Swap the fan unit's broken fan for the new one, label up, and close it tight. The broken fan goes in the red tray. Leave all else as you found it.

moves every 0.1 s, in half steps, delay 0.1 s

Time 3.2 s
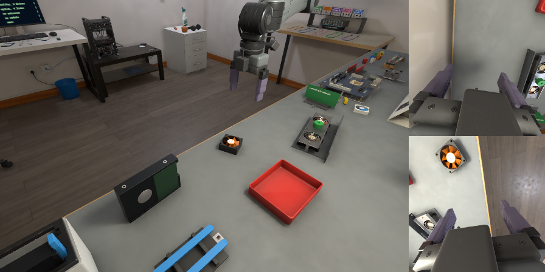C537 R538571409500600500433500574094e593508480 L634564337500600500433500574094e691518407

hold
R500502500 L500502500
Re498488499 Le499488502
Re499476497 Le499478504
Re499468497 Le499472504
Re499470497 L500500500e499472504
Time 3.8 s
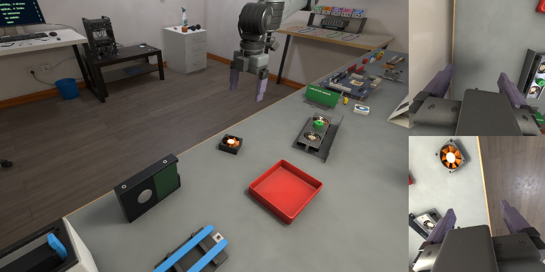C537 R538571409500600500433500575094e593506480 L634564337500600500433500574094e691515407

R500498500e499474497 Le499476502
Re499484497
hold
hold
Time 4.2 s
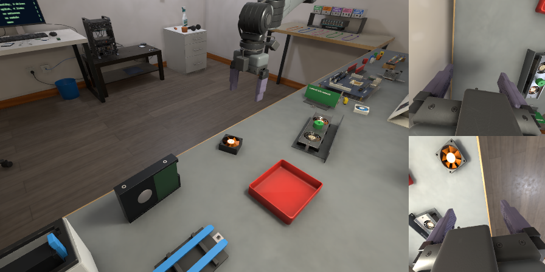C537 R538571409500600500433500574094e593500479 L634564337500600500433500574094e691510408

hold
B501498501
B504493502
B508487504
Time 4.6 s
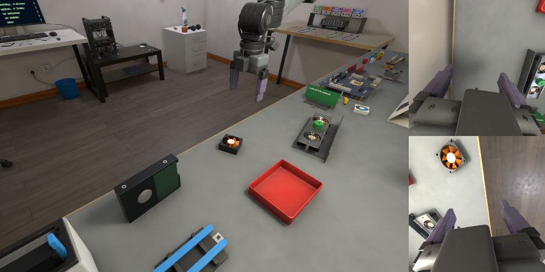C537 R538571409500600500433500574094e592500479 L634564337500600500433500574094e690510408

B512482506
B515477508
B518471510
B521466512
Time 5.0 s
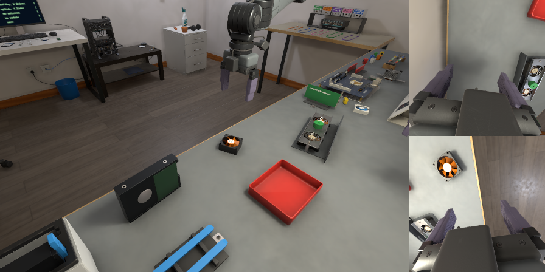C537 R529571409500600500432500573094e584500481 L626564340500600500431500573094e683510411

B525462514
B527458515
B530454516
B532451517
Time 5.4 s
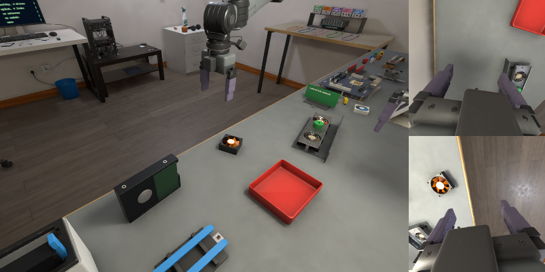C537 R512571409500600500428500570094e565500482 L612564343500600500428500570094e667510416

B534448519
B535445520
B537443520
B538442520
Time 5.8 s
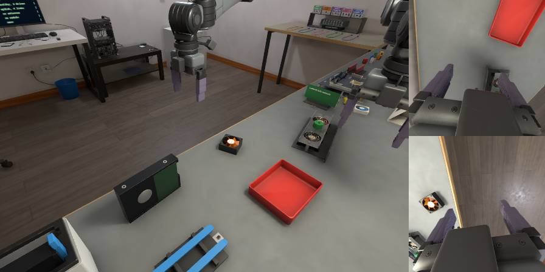C537 R489571407500600500424500566094e538500483 L593564347500600500424500565094e643510423

B539440521
R500500500 B539440521
B539440521
B538441521
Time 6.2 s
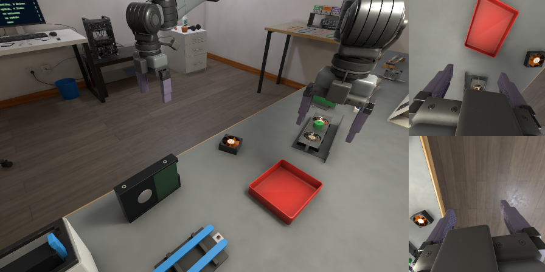C537 R462571403500600500420500561094e507500483 L570564351500600500420500560094e616510430

B537442521
B537443520
B536445519
B534448518
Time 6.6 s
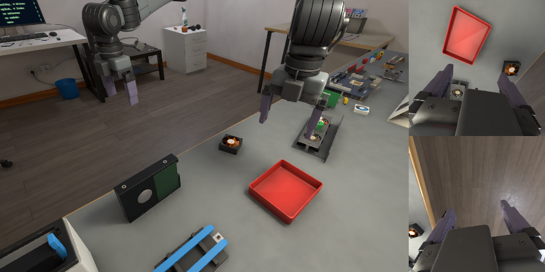C537 R438571398500600500417500555094e477500480 L549564352500600500417500555094e589510434

B532451517
B529454516
B526458515
B524463514
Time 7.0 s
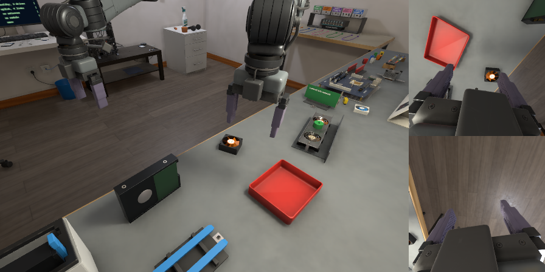C537 R417571392500600500414500551094e452500476 L530564353500600500414500551094e566510436

B521467512
B518472510
B515477508
B511482506
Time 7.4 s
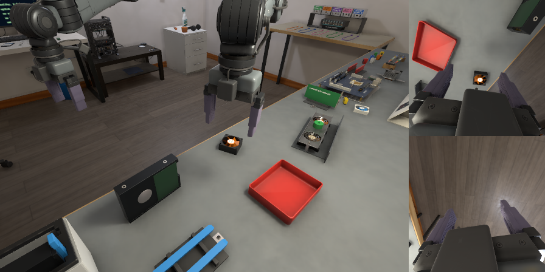C537 R404571388500600500412500548094e435500473 L519564352500600500412500548094e551510437

B508488504
B504493502
hold
hold
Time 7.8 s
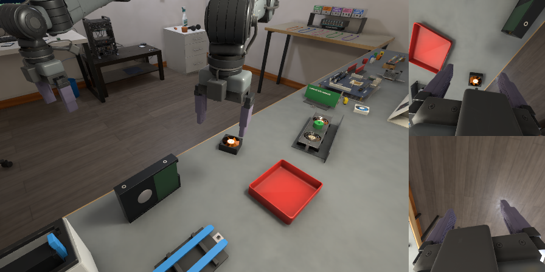C537 R400571387500600500412500547094e428500472 L515564352500600500412500547094e544510438

hold
hold
hold
hold
L518502510500520500500
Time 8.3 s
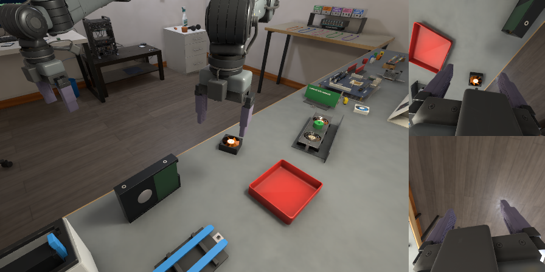C537 R400571387500600500412500547094e428500472 L515564352500600500412500547094e544510438

L538506520500542500493
L563510534500566500500
L581512544500588500489
L590514549500598500500
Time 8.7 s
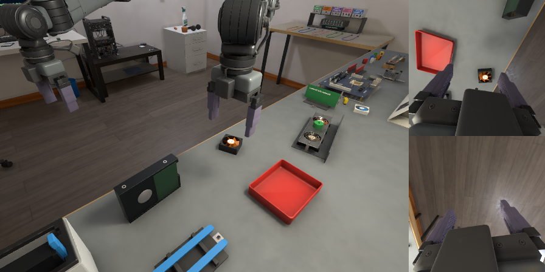C537 R400571387500600500412500547094e428500472 L523565356500600500430500571094e546511444

L589514551500600500495
L590512549500598500500
L590512549501600498495
L588514548501602498500
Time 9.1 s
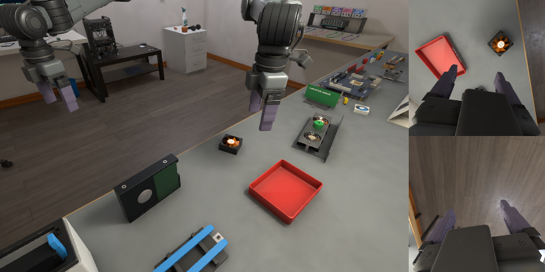C537 R400571387500600500412500547094e428500472 L543568367499600500497500600079e546512457

L588516548500604500495
L584516545500606500500
L579516541500608500495
L577518541501608498500
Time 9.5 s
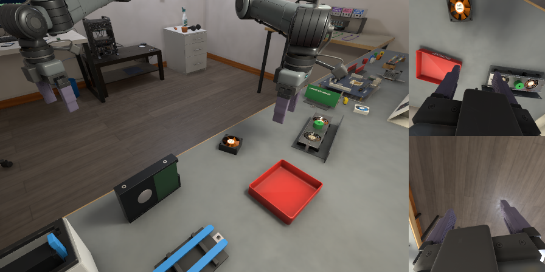C537 R400571387500600500412500547094e428500472 L562571378500600500569500572069e543512461

L574520540501606498495
L570520538500606500500
L566522537500608500496e545500503
L567522535500608500500e574496517
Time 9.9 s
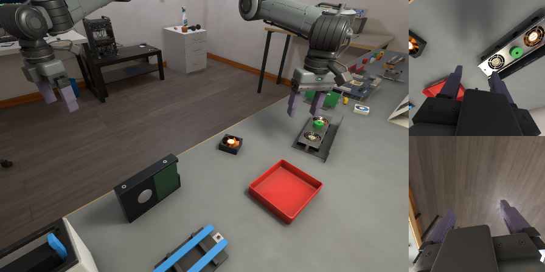C537 R400571387500600500412500547094e428500472 L578576387500600500600500498059e548512460

L563520534501604498495e614484531
L553514525500584500500e636470540
L540512521500564500500e653450539
L533512516500554500500e675422529
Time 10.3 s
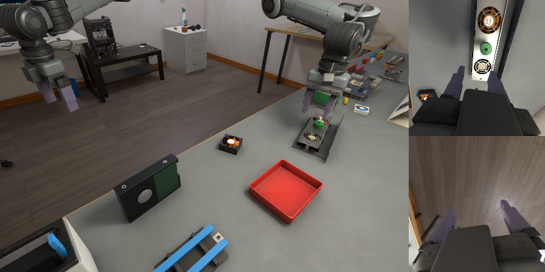C537 R400571387500600500412500547094e428500472 L592580394501600500572499430050e571509466

L530512518500552500500e683394504
L526514517499546502500e662380477
L518516516501536503500e617394459
L508514509499520502500e560438468
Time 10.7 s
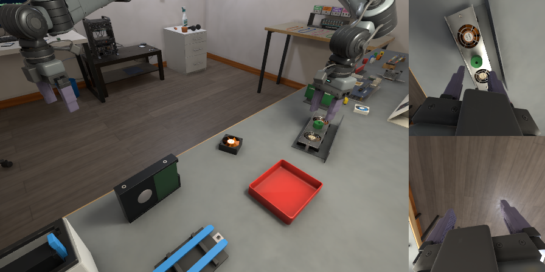C537 R400571387500600500412500547094e428500472 L599582398501600500539499408050e608488468

L499510502e521478488
hold
hold
L501500498
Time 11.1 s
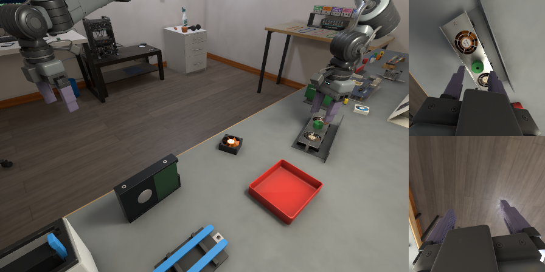C537 R400571387500600500412500547094e428500472 L600585399500600500530500405050e616480463

hold
L500504500
L500514500e504496487
L501526498e507494477
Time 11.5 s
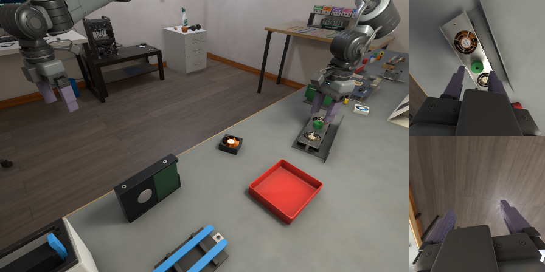C537 R400571387500600500412500547094e428500472 L600585399500600500530500405050e616480463

L503532497e506494473
L500530500e505496476
L500520500e504496480
L500510500e504496487
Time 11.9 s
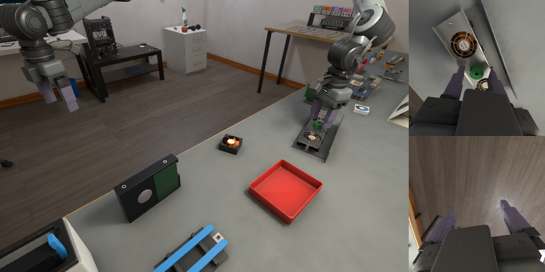C537 R400571387500600500412500547094e428500472 L600591399500600500531500405050e617478458

hold
hold
L499500502502500501466
hold
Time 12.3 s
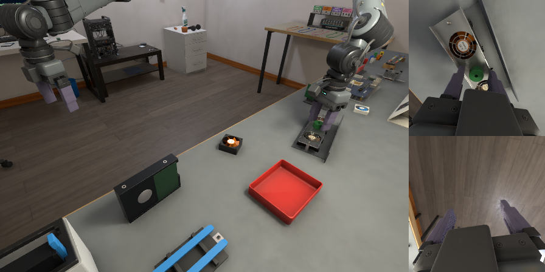C537 R400571387500600500412500547094e428500472 L600593399500600500531499405050e618478457

hold
hold
hold
hold
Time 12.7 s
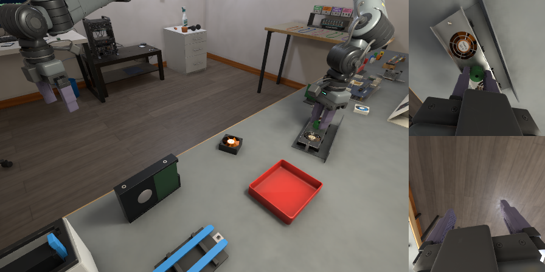C537 R400571387500600500412500547094e428500472 L600593399500600500531500405029e618478456

hold
hold
L500502500500464500500e507490492
L500502500500428500500e504494495
L500502500498406499500
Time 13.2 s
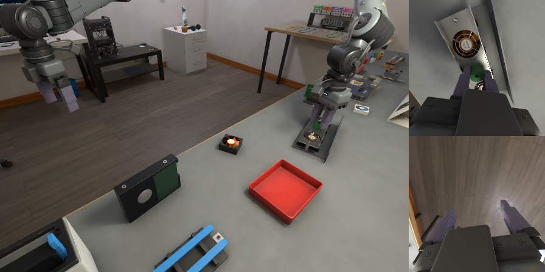C537 R400571387500600500412500547094e428500472 L600593399500600500548500412029e618477455

L500502500498394499500
L500502500500388500500e457548543
L500502500500386500500
L500502500500386500500e446548538
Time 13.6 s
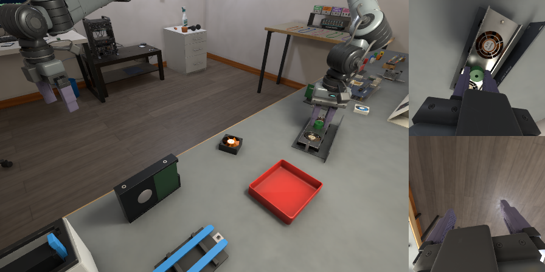C537 R400571387500600500412500547094e428500472 L600593399500600500596500473029e613483462

L501502498500386500500
L501502498500386500500e437548529
L501502498500386500500
L499502497500386500500e429544520
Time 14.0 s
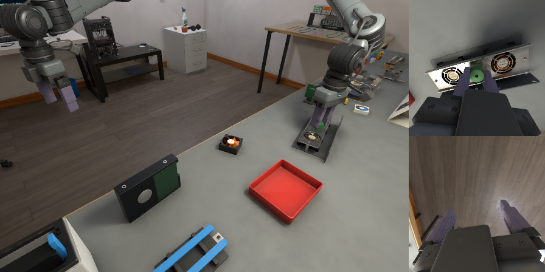C537 R400571387500600500412500547094e428500472 L600593399500600500583500556029e601493469

L499502497500386500500
L499502497500386500500e422540509
L499502497500386500500
L499502497500386500500e415534499
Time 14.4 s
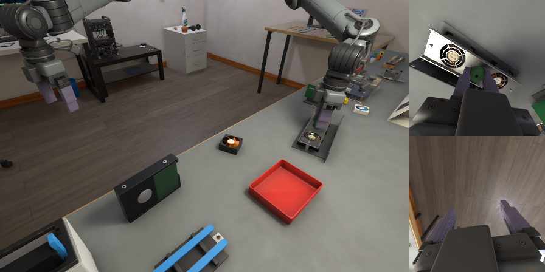C537 R400571387500600500412500547094e428500472 L600593399500600500512500599029e585502472

L499502497500386500500
L499502497500386500500
L499502497500386500500
L499502497500386500500
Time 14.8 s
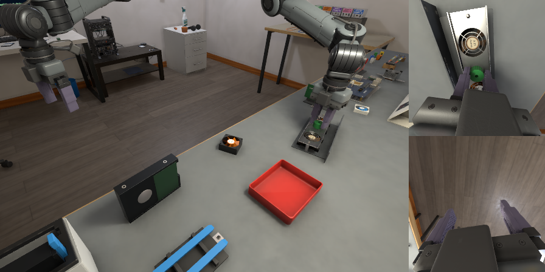C537 R400571387500600500412500547094e428500472 L600593399500600500432500574029e568509471

L499502497500386500500
L499502497498386499500
L499502497498386499500
L499500497498386499500
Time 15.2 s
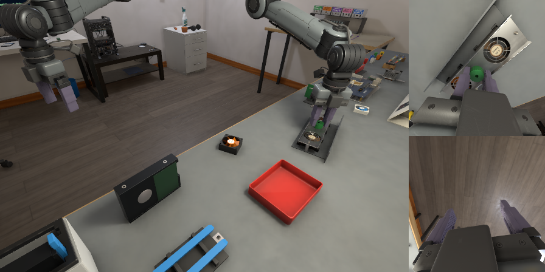C537 R400571387500600500412500547094e428500472 L600593399500600501400500497029e554511469

L499500497498386499500
L499500497498386499500
L499500497497386501500
L499500497497386501500
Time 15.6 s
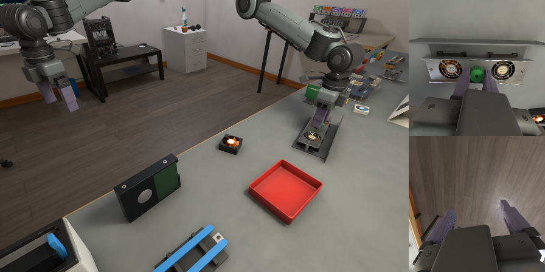C537 R400571387500600500412500547094e428500472 L600593399500600501438501422029e545511466

L499500497498386499500
L499500496498386499500
L499500496497386501500
L501500496497386501500
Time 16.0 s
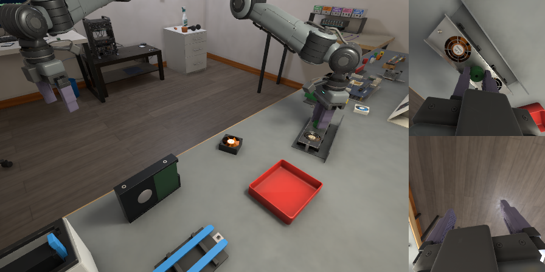C537 R400571387500600500412500547094e428500472 L600593399500600501519501402029e540511460

L501500496498388499500
L501500498498386499500
L501500496498386499500
L501500496498386499500
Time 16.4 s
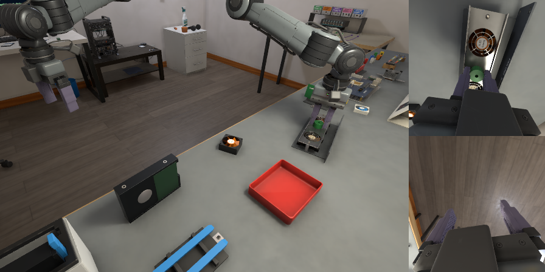C537 R400571387500600500412500547094e428500472 L600593399500600501587500450029e536511451

L501500496498386499500
L501500496498386499500
L501500498498386499500
L501500498499386497500
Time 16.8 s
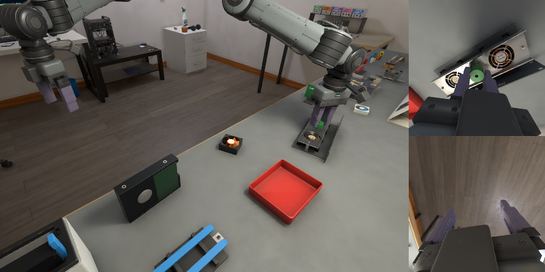C537 R400571387500600500412500547094e428500472 L600593399500600500594500533029e531508436

L501500498500390500500
L501500498500410500500
L501500498500434500514
L501500498500462500500e500490481
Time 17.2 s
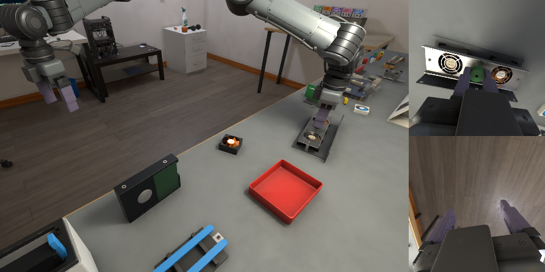C537 R400571387500600500412500547094e428500472 L600593399500600500547500588029e529501419

hold
hold
hold
hold
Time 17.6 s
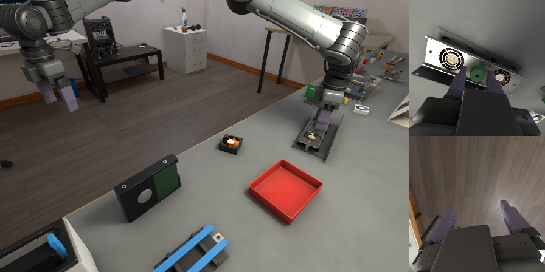C537 R400571387500600500412500547094e428500472 L600592399500600500537500593043e529500417

hold
hold
L498496499500534500500
L498494499500572500500
L499498502500594500500
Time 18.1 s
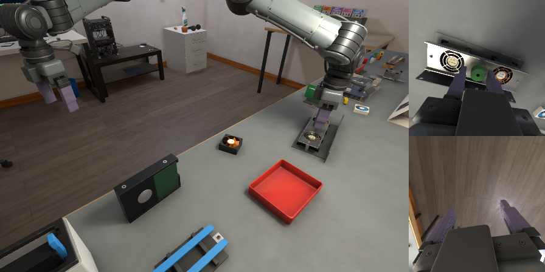C537 R400571387500600500412500547094e428500472 L600592398500600500554500584043e529501419

L502500501500606500500e509530572
L500500500500612500500
L499500502500612500500
L500500500498612499500
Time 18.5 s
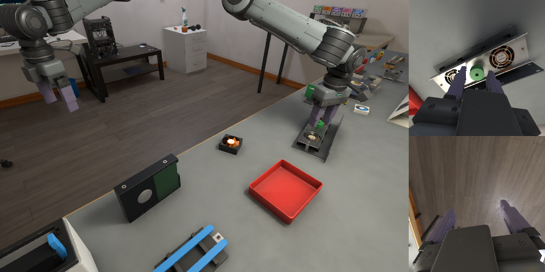C537 R400571387500600500412500547094e428500472 L600592399500600501598500519043e531507433

L500500500498612499500
L500500500499612502500
L502500501500612500500
L502498501498612499500
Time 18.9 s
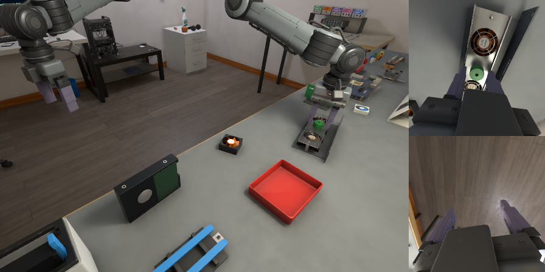C537 R400571387500600500412500547094e428500472 L600592399500600500578500438043e534510448

L498500499499610502500
L498500499500610500500
L503500499498612499500
L500500500499612502500
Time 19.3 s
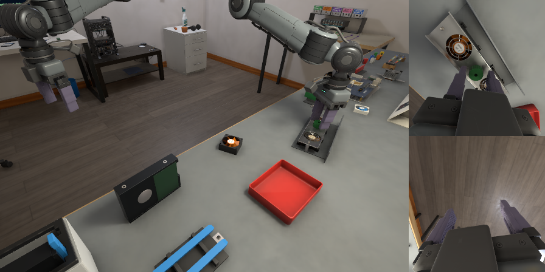C537 R400571387500600500412500547094e428500472 L600592399500600500503500400043e538511458

L500500500500610500500
L500500500498610499500
L500500500499612502500
L501500498499612502500
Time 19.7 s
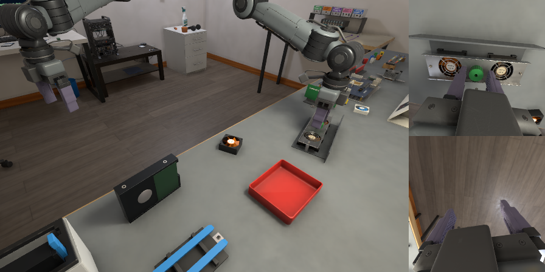C537 R400571387500600500412500547094e428500472 L600592399500600500427500432043e542511464

L503500499500612500500
L499500502500612500500
L500500500500610500500e546498512
L499500497499610502500
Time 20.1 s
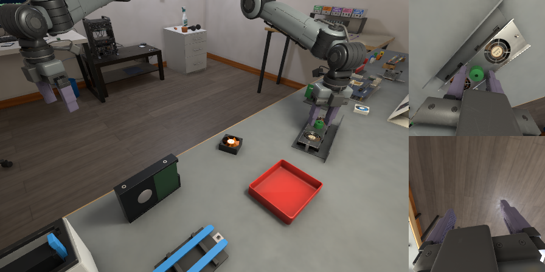C537 R400571387500600500412500547094e428500472 L600592399500600500401500512043e549511468

L500500500499612502500
L500500500500612500500
L502500501500612500500
L500500500499612502500
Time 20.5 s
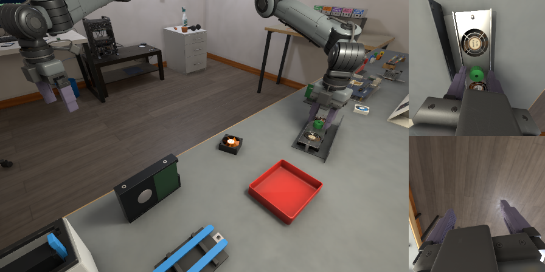C537 R400571387500600500412500547094e428500472 L600592399501600500444500583043e562510470

L500500500499610502500
L500500500500610500500e579474503
L500500500500612500500
L498500499499612502500e577464495
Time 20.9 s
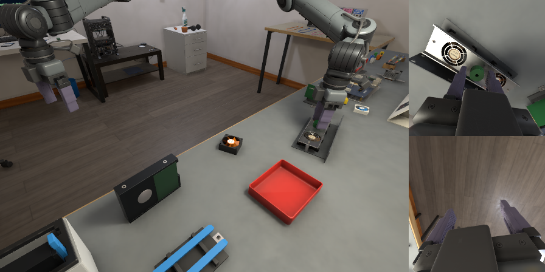C537 R400571387500600500412500547094e428500472 L600592399501600500526500596043e580505472

L502500501500610500500
L501500498500610500500e571460487
L501498498500612500500
L500498500499612502500e562456477
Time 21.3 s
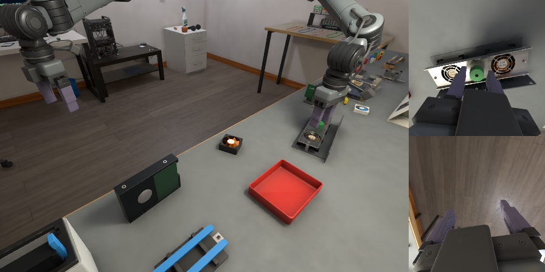C537 R400571387500600500412500547094e428500472 L600592399501600500590499543043e597496470

L500500500499612502500
L498500499500612500500e552456468
L500500500500612500500
L500502500500612500500e543456461
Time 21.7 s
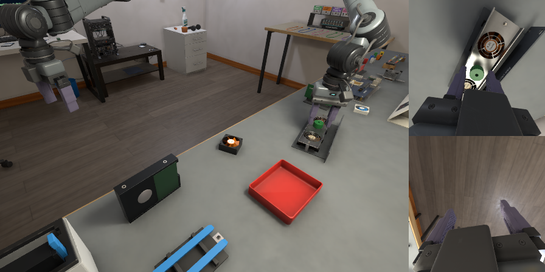C537 R400571387500600500412500547094e428500472 L600592399500600500591500459043e610486465

L501502498500608500500
L498502499500590500500e541448443
L500502500500566500473e539444437
L502500501500534500500
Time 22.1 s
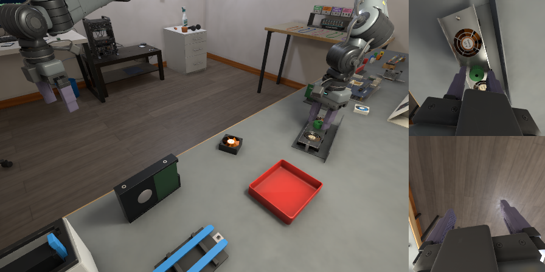C537 R400571387500600500412500547094e428500472 L600592399501600500540499408043e620475454

L502500501501510503500
hold
hold
hold
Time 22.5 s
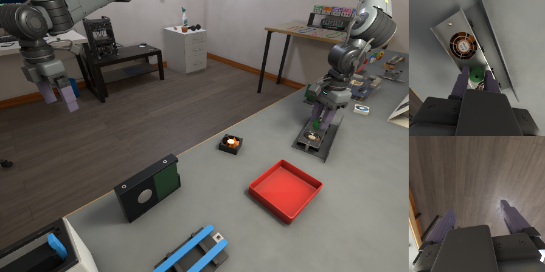C537 R400571387500600500412500547094e428501472 L600592399499600500530500405030e622471449

hold
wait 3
L498500499498464499500e502494494
L498500499501428498500
L499500497500406500500
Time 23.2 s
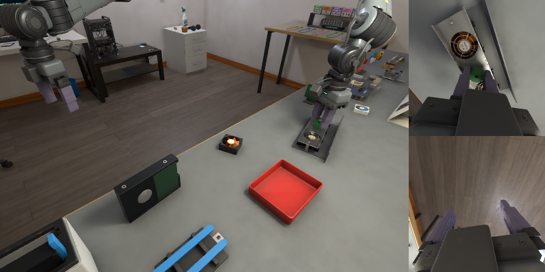C537 R400571387500600500412500547094e428500472 L600592399500600500541500409029e622471449

L499500497498394499500e474542549
L499500497498388499500
L499500497498386499500e462548549
L499500497498388499500
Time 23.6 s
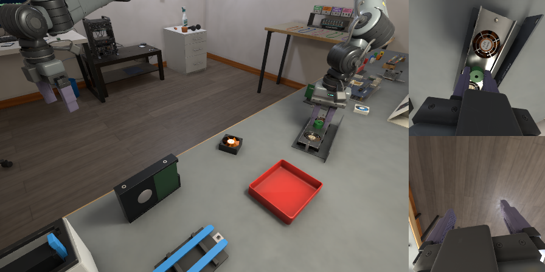C537 R400571387500600500412500547094e428500472 L600592399500600500593500464029e618478457

L499500497498388499500e452550541
L501500498500388500500
L501500498500386500500e442548532
L501500498500386500500
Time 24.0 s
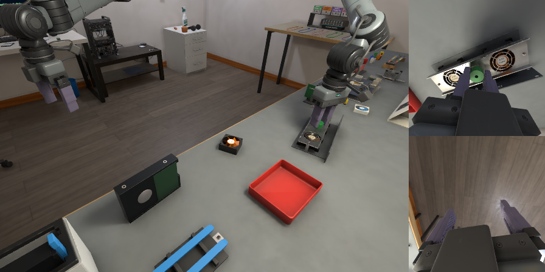C537 R400571387500600500412500547094e428500472 L600592399500600500589500546029e608488466

L501500498498388499500e434546524
L501500498498388499500
L501500498500386500500
L501500498500386500500e420540507
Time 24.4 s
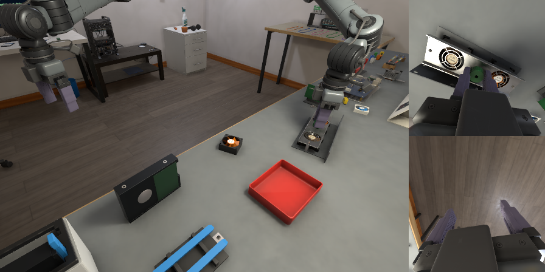C537 R400571387500600500412500547094e428500472 L600592399500600500522500597029e594498471

L501500498500386500500
L501500498500388500500
L501500498500388500500e414530494
L501500498500388500500
